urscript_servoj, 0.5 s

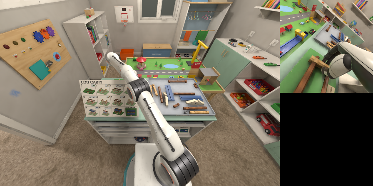R joints -30 59 40 -75 125 78, 716 236 73, 0 0 -100, -3 -100 0, 17, tips 21 47 176, 34 85 178, 9 85 177, -15 61 79, -31 60 72. Torso joints 427. Base. Head 0 48. Camera 21 158 692, 67 0 -74, 0 -100 0
servoj([-0.5247, 1.0356, 0.6998, -1.3125, 2.1773, 1.3552])
rq_move(223)
set_thumb([0.021, 0.047, 0.176])
set_index([0.034, 0.085, 0.178])
set_middle([0.009, 0.085, 0.177])
set_ring([-0.015, 0.061, 0.079])
set_little([-0.031, 0.060, 0.072])
set_torso([0.427])
set_base([0.000, 0.000, 0.0000])
set_head([0.0008, 0.8366])

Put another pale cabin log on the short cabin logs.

servoj([-0.5271, 1.0355, 0.7027, -1.3120, 2.1771, 1.3568])
rq_move(251)
set_thumb([0.023, 0.059, 0.173])
set_index([0.033, 0.077, 0.176])
set_middle([0.009, 0.079, 0.175])
set_ring([-0.015, 0.062, 0.079])
set_little([-0.030, 0.060, 0.072])
set_base([0.000, 0.000, 0.0002])
set_head([-0.0013, 0.8361])
